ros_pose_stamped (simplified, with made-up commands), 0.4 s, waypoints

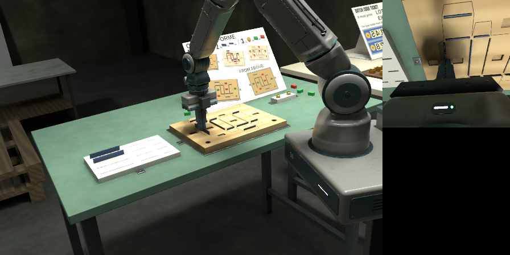R 393 -298 37, 1 0 -100, -94 -35 0, 1. Base. Camera 554 857 517, -10 -92 -38, -98 15 -10
pose: {position: {x: 0.3933, y: -0.2984, z: 0.0369}, orientation: {x: -0.822, y: 0.569, z: -0.003, w: 0.001}}
gripper: {position: 0.0007}
base: {forward: 0.0000, left: 0.0000, turn_left: 0.000}

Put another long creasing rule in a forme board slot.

pose: {position: {x: 0.3932, y: -0.2983, z: 0.0353}, orientation: {x: -0.825, y: 0.565, z: -0.001, w: -0.003}}
gripper: {position: 0.0158}
base: {forward: 0.0002, left: 0.0000, turn_left: 0.001}
